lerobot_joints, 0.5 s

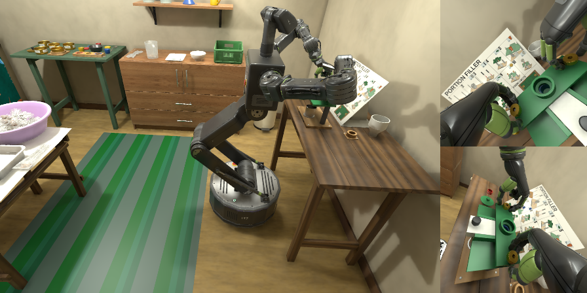R joints 119 52 -99 126 102 -55 16, 372 -84 983, 1 0 -100, 50 86 0, 27, tips 6 26 123, 25 70 125, 6 66 124, -10 43 56, -22 41 51. L joints 125 41 -99 135 81 -79 88, 370 91 984, 1 0 -100, -99 15 -1, 31, tips 15 -24 124, 23 -70 125, 6 -70 125, -10 -40 66, -21 -39 59. Torso joints 308. Base. Camera -157 -1244 1476, -2 80 -60, 100 5 3
{"right_j1.pos": 119.3, "right_j2.pos": 51.6, "right_j3.pos": -99.5, "right_j4.pos": 125.9, "right_j5.pos": 102.4, "right_j6.pos": -54.6, "right_j7.pos": 16.1, "right_grip.pos": 28, "right_thumb_x.pos": 5.8, "right_thumb_y.pos": 26.0, "right_thumb_z.pos": 122.9, "right_index_x.pos": 24.6, "right_index_y.pos": 69.6, "right_index_z.pos": 125.0, "right_middle_x.pos": 6.4, "right_middle_y.pos": 66.4, "right_middle_z.pos": 124.1, "right_ring_x.pos": -10.0, "right_ring_y.pos": 42.6, "right_ring_z.pos": 55.8, "right_little_x.pos": -21.7, "right_little_y.pos": 41.3, "right_little_z.pos": 50.7, "left_j1.pos": 124.9, "left_j2.pos": 41.0, "left_j3.pos": -99.1, "left_j4.pos": 135.0, "left_j5.pos": 80.9, "left_j6.pos": -78.9, "left_j7.pos": 87.8, "left_grip.pos": 32, "left_thumb_x.pos": 14.8, "left_thumb_y.pos": -23.9, "left_thumb_z.pos": 124.1, "left_index_x.pos": 23.5, "left_index_y.pos": -69.6, "left_index_z.pos": 125.4, "left_middle_x.pos": 6.3, "left_middle_y.pos": -69.9, "left_middle_z.pos": 125.1, "left_ring_x.pos": -9.9, "left_ring_y.pos": -39.9, "left_ring_z.pos": 66.3, "left_little_x.pos": -21.5, "left_little_y.pos": -38.9, "left_little_z.pos": 59.0, "t1.pos": 308.3, "forward.pos": 0.0, "left.pos": 0.0, "turn_left.pos": 0.0}

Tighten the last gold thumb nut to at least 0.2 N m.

{"right_j1.pos": 99.0, "right_j2.pos": 41.2, "right_j3.pos": -81.1, "right_j4.pos": 102.9, "right_j5.pos": 129.5, "right_j6.pos": -80.7, "right_j7.pos": -52.8, "right_grip.pos": 28, "right_thumb_x.pos": 5.6, "right_thumb_y.pos": 25.6, "right_thumb_z.pos": 122.4, "right_index_x.pos": 24.5, "right_index_y.pos": 69.4, "right_index_z.pos": 125.1, "right_middle_x.pos": 6.2, "right_middle_y.pos": 66.1, "right_middle_z.pos": 124.7, "right_ring_x.pos": -10.1, "right_ring_y.pos": 42.5, "right_ring_z.pos": 55.7, "right_little_x.pos": -21.3, "right_little_y.pos": 41.3, "right_little_z.pos": 50.7, "left_j1.pos": 132.6, "left_j2.pos": 17.9, "left_j3.pos": -107.7, "left_j4.pos": 120.7, "left_j5.pos": 101.7, "left_j6.pos": -98.4, "left_j7.pos": 141.4, "left_grip.pos": 33, "left_thumb_x.pos": 14.9, "left_thumb_y.pos": -24.0, "left_thumb_z.pos": 124.1, "left_index_x.pos": 23.4, "left_index_y.pos": -70.7, "left_index_z.pos": 125.7, "left_middle_x.pos": 6.3, "left_middle_y.pos": -70.2, "left_middle_z.pos": 125.2, "left_ring_x.pos": -9.9, "left_ring_y.pos": -39.8, "left_ring_z.pos": 65.9, "left_little_x.pos": -21.1, "left_little_y.pos": -39.0, "left_little_z.pos": 58.3, "t1.pos": 307.6, "forward.pos": 0.0, "left.pos": 0.1, "turn_left.pos": 0.0}
